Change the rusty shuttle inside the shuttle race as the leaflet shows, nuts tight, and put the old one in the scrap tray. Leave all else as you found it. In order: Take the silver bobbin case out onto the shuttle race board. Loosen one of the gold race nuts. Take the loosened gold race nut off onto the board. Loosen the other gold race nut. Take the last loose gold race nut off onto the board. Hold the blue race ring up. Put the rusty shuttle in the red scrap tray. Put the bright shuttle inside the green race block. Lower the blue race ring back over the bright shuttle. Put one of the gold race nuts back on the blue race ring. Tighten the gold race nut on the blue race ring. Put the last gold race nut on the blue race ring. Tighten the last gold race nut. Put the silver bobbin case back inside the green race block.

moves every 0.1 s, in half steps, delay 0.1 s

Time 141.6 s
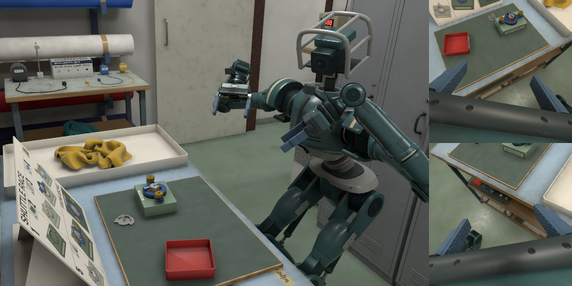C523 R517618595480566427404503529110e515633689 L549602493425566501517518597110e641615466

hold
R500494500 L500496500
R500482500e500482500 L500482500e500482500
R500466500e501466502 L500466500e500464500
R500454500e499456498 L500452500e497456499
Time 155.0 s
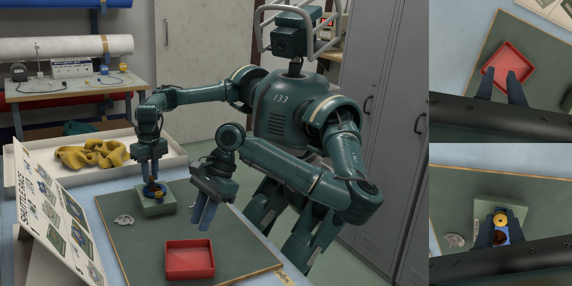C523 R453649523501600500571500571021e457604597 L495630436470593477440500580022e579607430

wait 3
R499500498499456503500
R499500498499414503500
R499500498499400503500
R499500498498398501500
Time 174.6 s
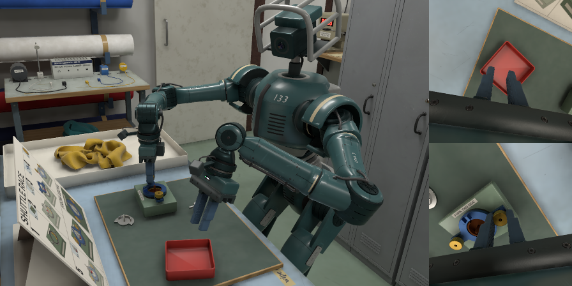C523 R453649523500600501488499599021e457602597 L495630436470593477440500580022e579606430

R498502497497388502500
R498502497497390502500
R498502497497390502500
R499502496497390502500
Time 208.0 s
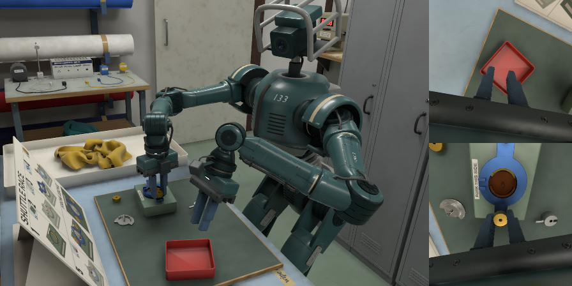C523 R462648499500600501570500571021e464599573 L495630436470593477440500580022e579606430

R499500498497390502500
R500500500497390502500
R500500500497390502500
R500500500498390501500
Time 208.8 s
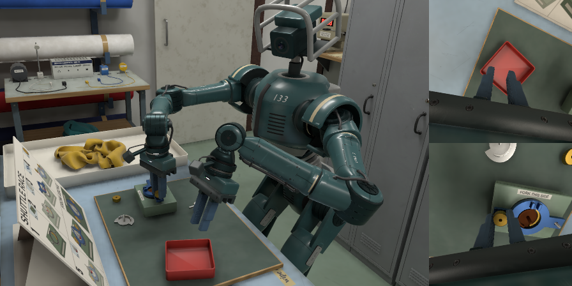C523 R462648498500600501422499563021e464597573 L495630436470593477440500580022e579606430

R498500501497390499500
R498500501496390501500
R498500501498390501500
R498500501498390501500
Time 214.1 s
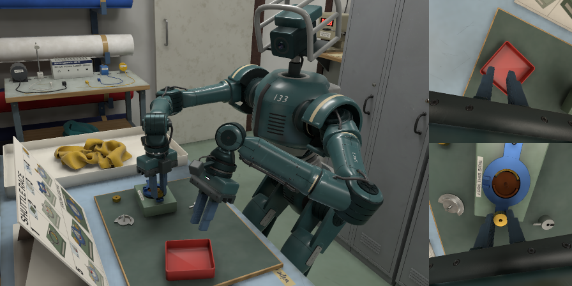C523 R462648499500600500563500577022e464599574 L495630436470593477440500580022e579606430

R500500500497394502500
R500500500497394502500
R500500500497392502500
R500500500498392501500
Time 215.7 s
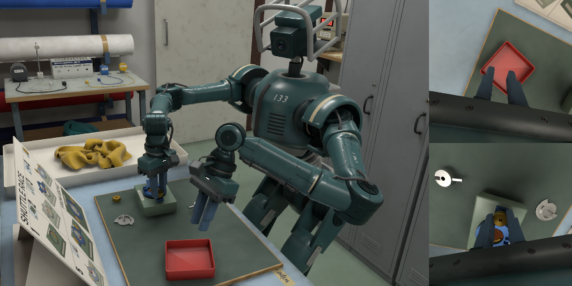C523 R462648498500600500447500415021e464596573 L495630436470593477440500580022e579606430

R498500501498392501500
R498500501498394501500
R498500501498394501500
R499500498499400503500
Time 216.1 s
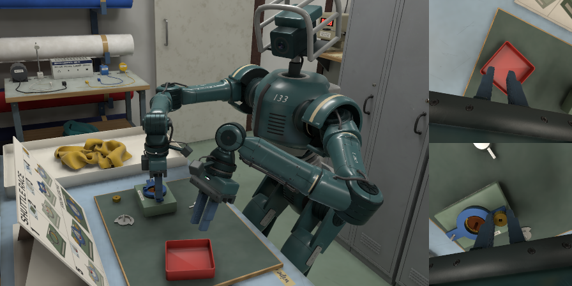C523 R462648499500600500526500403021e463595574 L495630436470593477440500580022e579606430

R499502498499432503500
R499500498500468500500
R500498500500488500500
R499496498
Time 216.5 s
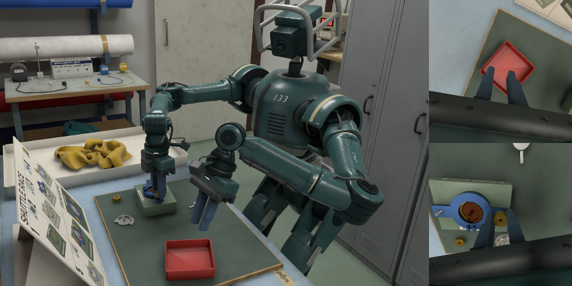C523 R462648499500600500564500423021e464595574 L495630436470593477440500580022e579606430

hold
hold
hold
R500482500
R502466503500504500500
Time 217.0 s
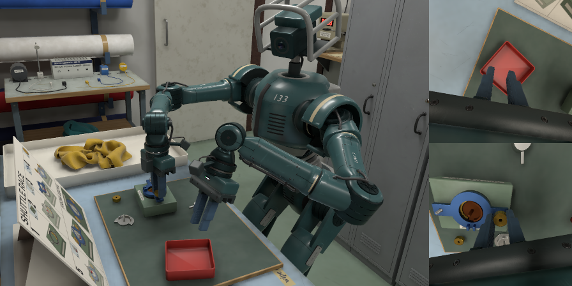C523 R462648499500600500565500424021e464595574 L495630436470593477440500580022e579606430

R513462520500522500500
R527468537500542500500
R539480551500564500500
R544492559502580499500
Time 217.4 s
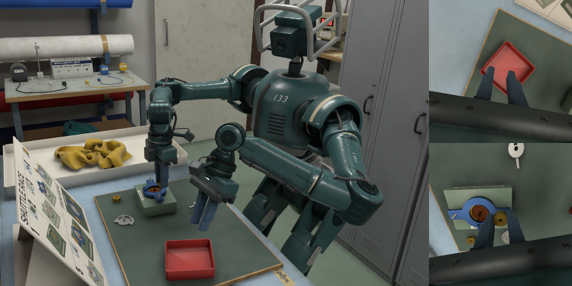C523 R465640503500600500551500414021e462592578 L495630436470593477440500580022e579606430

R544502562503586498500
R543510561501588497500
R540526553501588497500
R534544544502588499500
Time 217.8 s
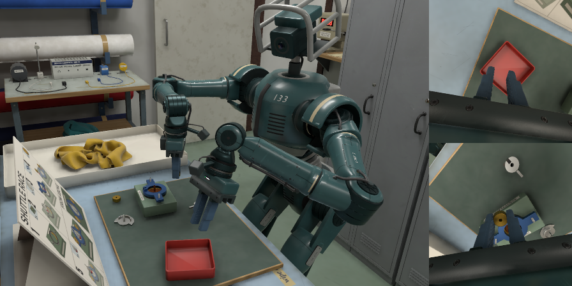C523 R475640515499600499490499401021e458592589 L495630436470593478440500580022e579606430

R525560531502588499500
R516566521501584497500
R508558512501560497500
R503544505500532500500
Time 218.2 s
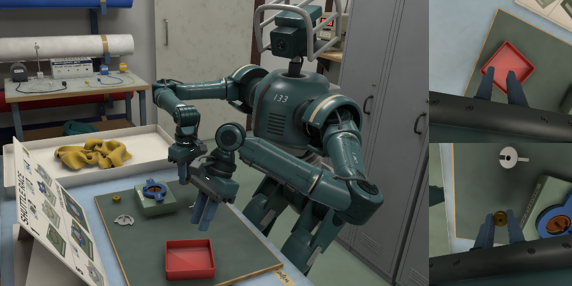C523 R481652523500600500431500427021e457598594 L495630436470593477440500580022e579606430

R500522500500512500500
R500506500
hold
hold
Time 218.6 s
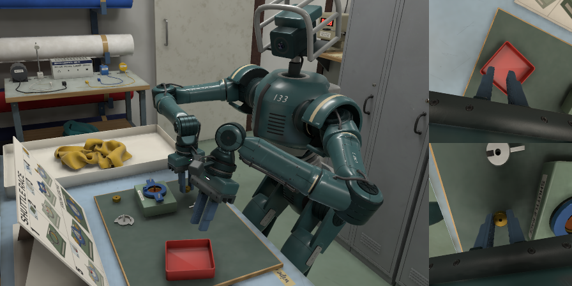C523 R481658524500600500422500438021e457601595 L495630436470593477440500580022e579606430

R500508500
R500516500
R499516498
R501514497500502500514
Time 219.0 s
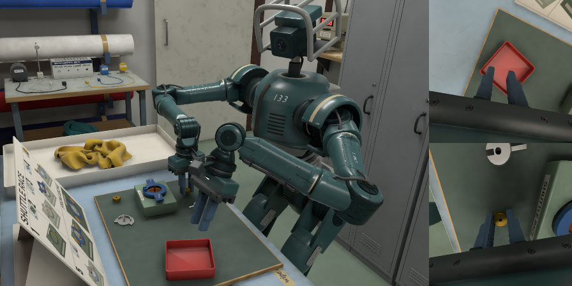C523 R481660524500600500422500438021e457602595 L495630436470593477440500580022e579606430

R502510499
R501504502500500500500
hold
hold
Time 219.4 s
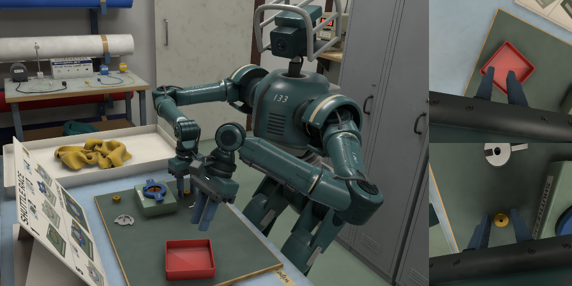C523 R482662523500600500421500438035e458603595 L495630436470593477440500580022e579606430

hold
R500480500500500500540
R497458499498506501540
R492434496488534503540
R482420491476562504540
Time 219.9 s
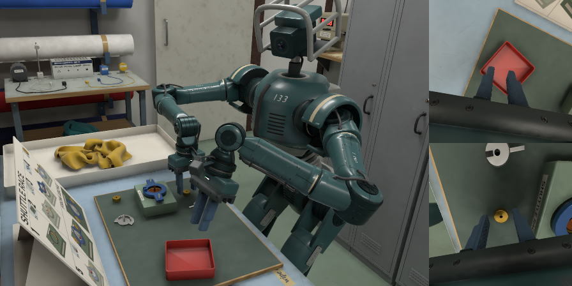C523 R481657523500600500420499440045e457601595 L495630436470593477440500580022e579606430

R461426481469578501534
R439444466466586499500
R422470455462586494500
R419490453462580489500
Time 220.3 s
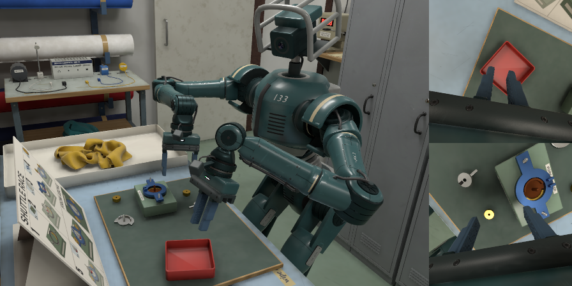C523 R473642519492598480401490493081e456597602 L495630436470593477440500580022e579606430

R432500463472558490500
R452500474484532494500
R476502485493512497500
R494502494497502499500
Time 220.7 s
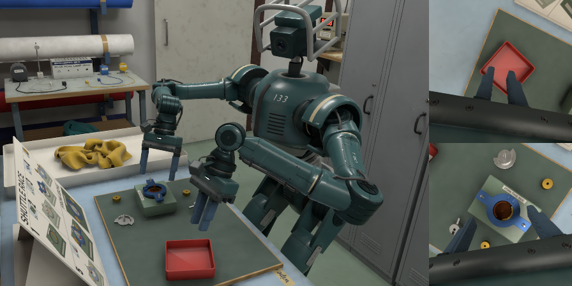C523 R458641511485592465407499538088e456600605 L495630436470593477440500580022e579606430

R500500500
hold
R500502500
R500514500
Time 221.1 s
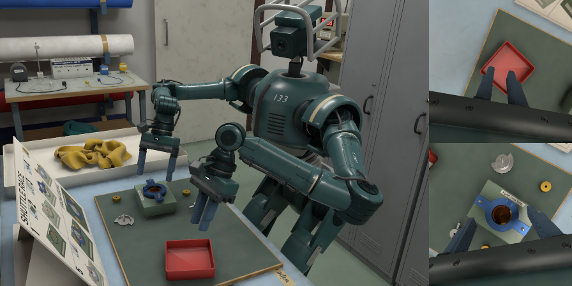C523 R457641510485592464408500539088e456601605 L495630436470593477440500580022e579606430

R503528501
R503538501
R500538500
R500530500500502500500
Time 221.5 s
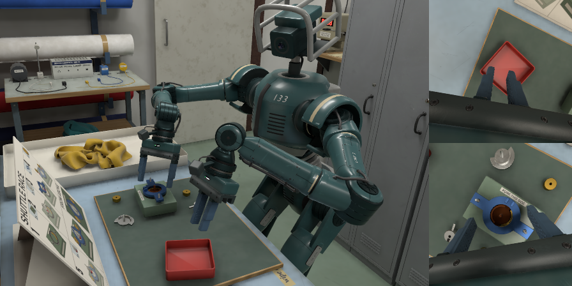C523 R458647511485592464408500538088e457603605 L495630436470593477440500580022e579606430

R500522500
R500512500
R500504500
hold
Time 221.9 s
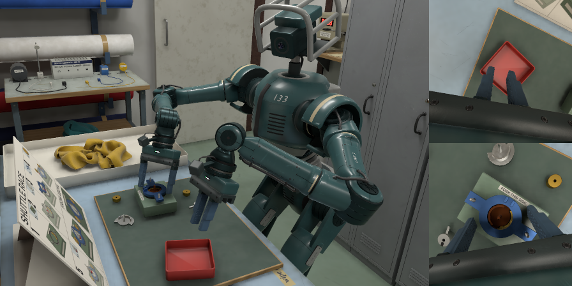C523 R457651511484592464408500539088e457606605 L495630436470593477440500580022e579606430

R500500500500500500460
R500500500500500500460
R500500500500500500460
R500500500500500500460
R500500500500500500490
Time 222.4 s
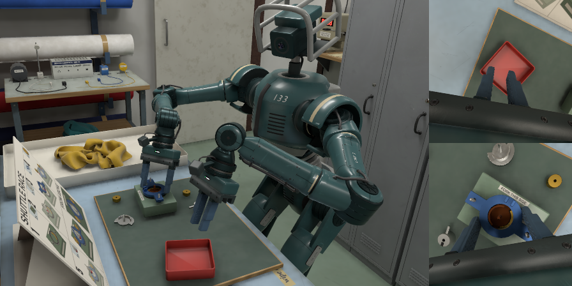C523 R458651511484592464408500539071e457606605 L495630436470593477440500580022e579606430

R500500500500500500490
R500500500500500500490
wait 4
R500484500
R500466500 L498500504
R501454502 L491502518
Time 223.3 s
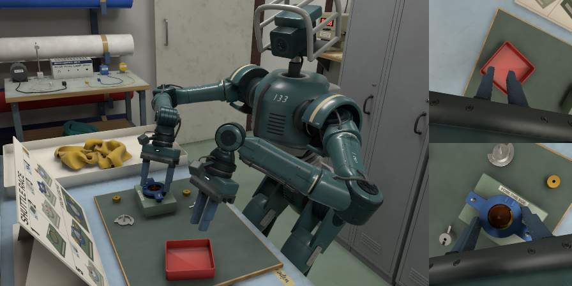C523 R457649511484592464408500539071e457605605 L495630436470593477440500580022e579606430

R497450507 L479504538500504500500
R481460532500506500500 L467506565500512500500
R464474558502516499500 L457506586500520500500
R452488575502524499500 L450508598500524500500
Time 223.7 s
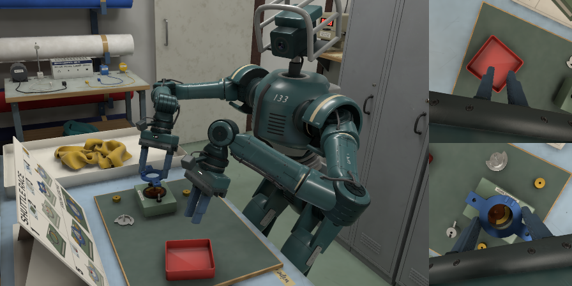C523 R455640515483592465409500542071e456601607 L489631446468593480445500583022e573608432

R447496583502528499500 L448508602500526500500
R445500587502530499500 L448508602500526500500
R447500586500530500500 L448510599501526502500
R448500585500528500500e518488570 L448510599499526503500
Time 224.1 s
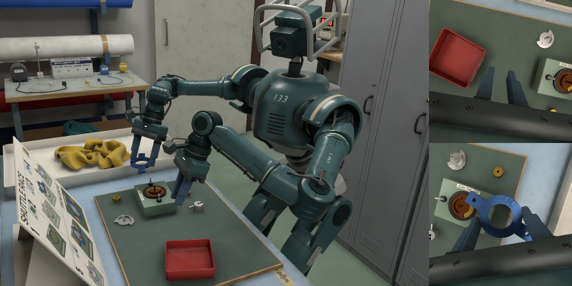C523 R443639534477592469421500561071e458600623 L478633469465593486462500593022e556610437

R448500585501528502500 L449508601499528503500
R447500583499528503500 L449508601499528503500
R453504577498526501500 L448508599501526504500
R464506558500516500500 L450512598501524504500
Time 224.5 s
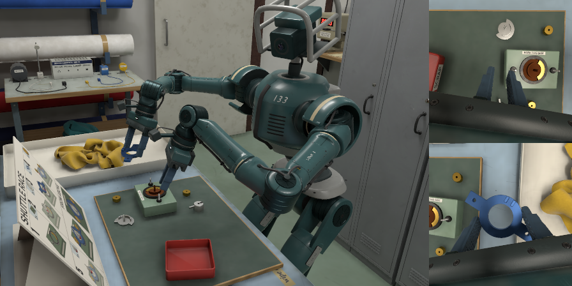C523 R432639553470592475436500576071e463598638 L466635491461592493482500598022e541611447

R477508537500508500500 L453514591498522504500
R489506517 L463518568499514503500
L478520543501506502500
L491512518
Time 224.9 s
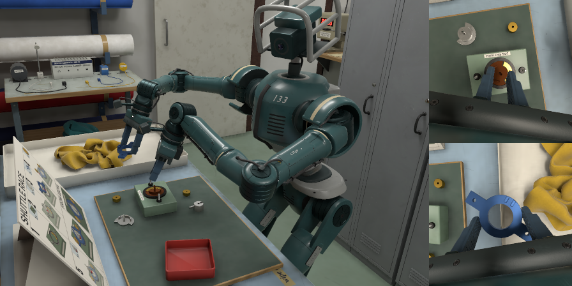C523 R428640560469592476440500580071e466599645 L457639509459591498495500600022e530612458

L498504504
R500500500
hold
L502502499
L502510496
L503520493
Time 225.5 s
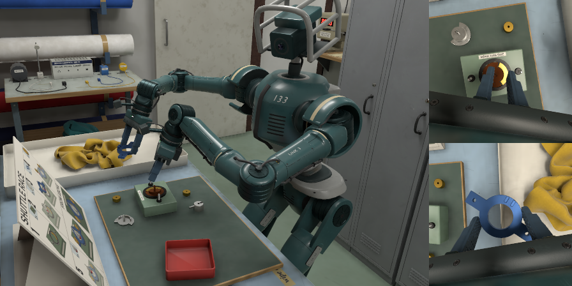C523 R428640560469592476440500580071e466599645 L457640510459591498496500600022e529613460

L503526493
L501526494
L501522497
L502516499
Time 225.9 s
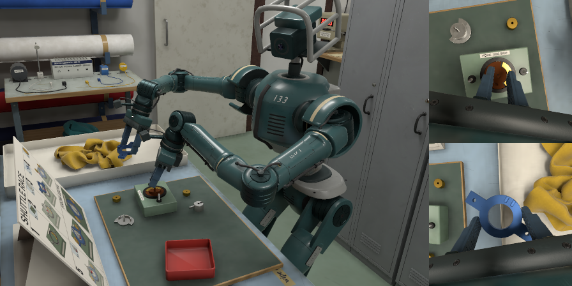C523 R428640560469592476440500580071e466599645 L457645509459591498496500600022e530615459

L500508500
L500502500
hold
L500500500500500500478
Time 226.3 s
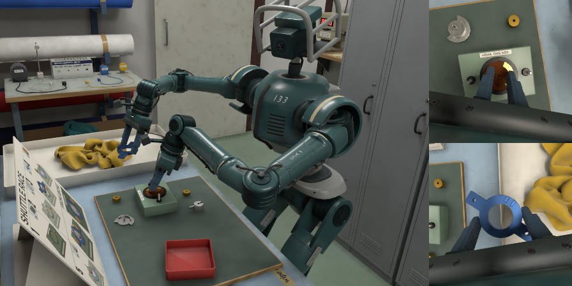C523 R428640560469592476440500580071e466599645 L457647509459591498496500600022e531616459

L500500500
hold
hold
hold
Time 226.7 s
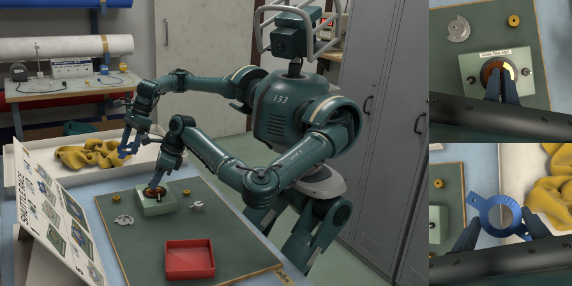C523 R428640560469592476440500580071e466599645 L457647509459591498496500600005e531616459

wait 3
L500482500
L501464497
L508452483500498500500
L518450462500494500500
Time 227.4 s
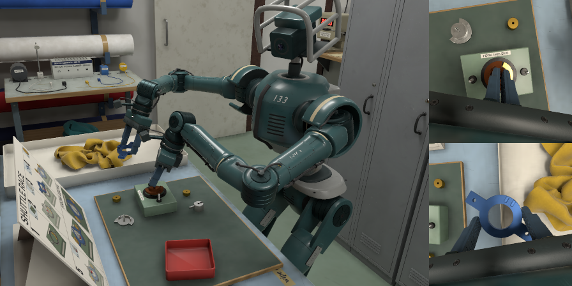C523 R428640560469592476440500580071e466599645 L457644509459591498496500600005e530615459

L528464433500486500500
L537484411499480498500
L540496401501478497500
L542498400501478497500
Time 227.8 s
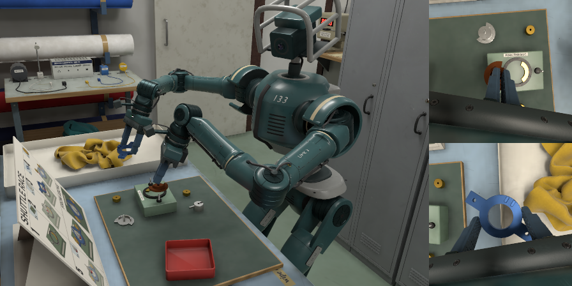C523 R428640560469592476440500580071e466599645 L463636495459591494486500599005e537611450

L542500400499478498500
L541500403500478500500
L541500403500476500500
L542500400500476500500
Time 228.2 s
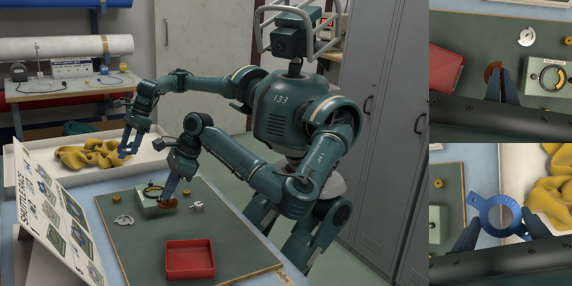C523 R428640560469592476440500580071e466599645 L472636473461591488470500595005e551611440

L540502401500478500500
L540504401498478501500
L538520410498478501500
L533536423498482501500
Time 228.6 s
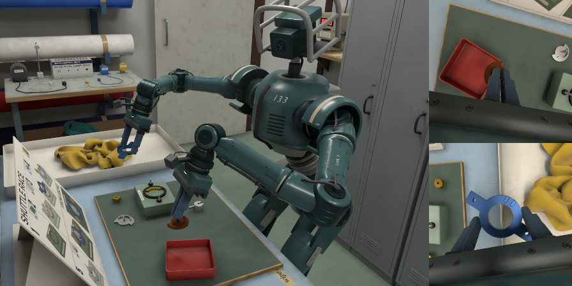C523 R428640560469592476440500580071e466599645 L481636451464591481453500588005e566611434

L520542451498488501500
L510538479
L504524495
L500506500
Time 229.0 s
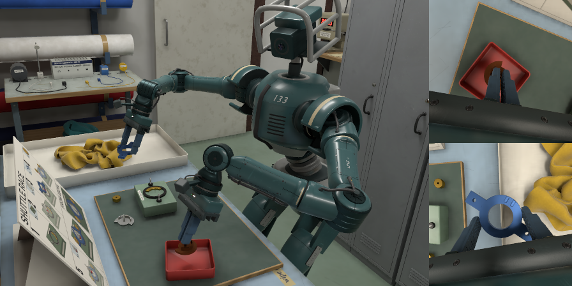C523 R428640560469592476440500580071e466599645 L486645439465591477445500584005e575613432

hold
hold
L507512503
L513526506
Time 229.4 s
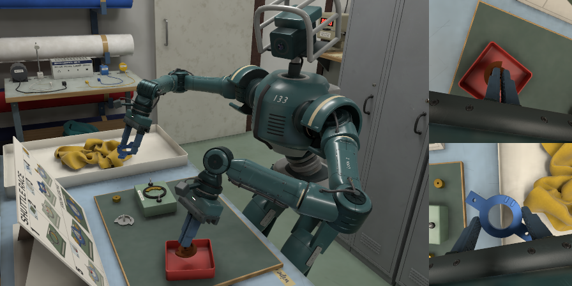C523 R428640560469592476440500580071e466599645 L486646439465591477445500584005e575613432

L513536506
L507540503
L504534502
L503522501500500500517
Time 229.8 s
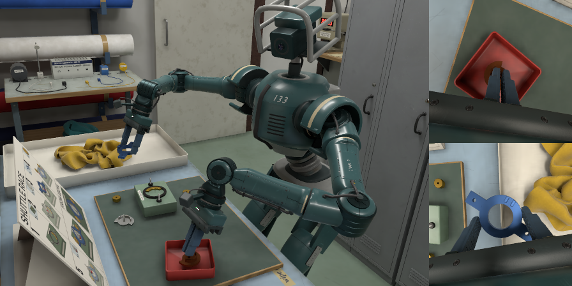C523 R428640560469592476440500580071e466599645 L489654440465591477445500584005e578615432

L500510500
hold
hold
hold
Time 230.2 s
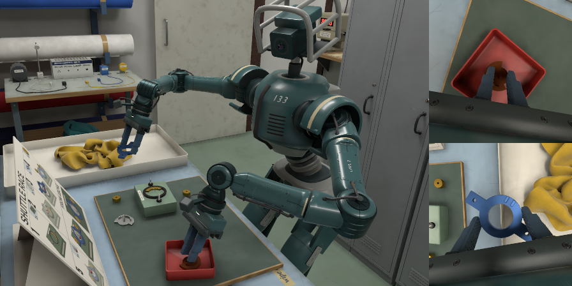C523 R428640560469592476440500580071e466599645 L489656440465591477445500584022e579617433

hold
L500482500
L498460501
L488438511502496499500
L472430523502494499500
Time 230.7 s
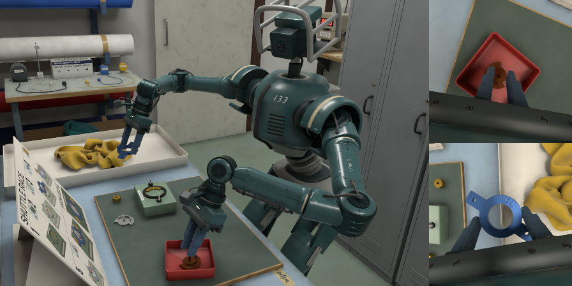C523 R428640560469592476440500580071e466599645 L488650440465591477445500584022e578615432

L448444542501490497500
L426468559501488497500
L416488568502488499500
L415498571502488499500
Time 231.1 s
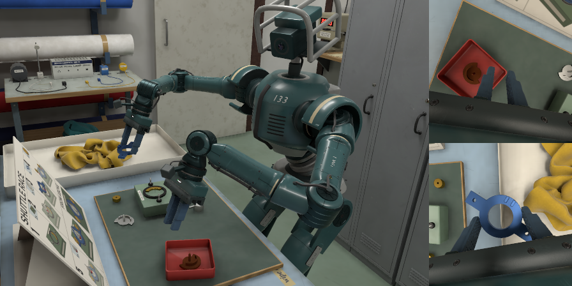C523 R428641560468592476440500580071e466599645 L475640451468592476439500579022e561613436

L417500570502486499500
L416500568500486500500
L414500569500488500500
L417502570500488500500
